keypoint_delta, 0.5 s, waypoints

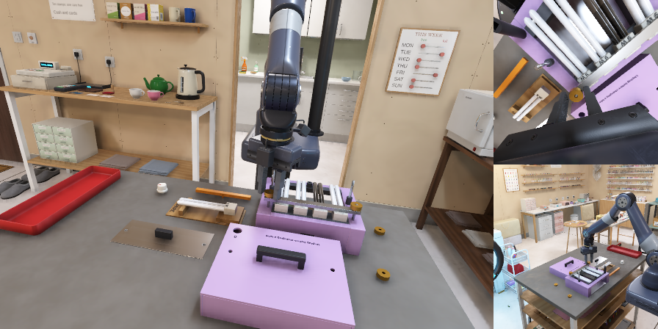R 71 305 568, -1 100 1, 80 1 -61, 32. Base. Camera 1290, 2 39 92, 100 -6 0

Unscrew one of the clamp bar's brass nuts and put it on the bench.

R500500500552501519447500481 B500500500
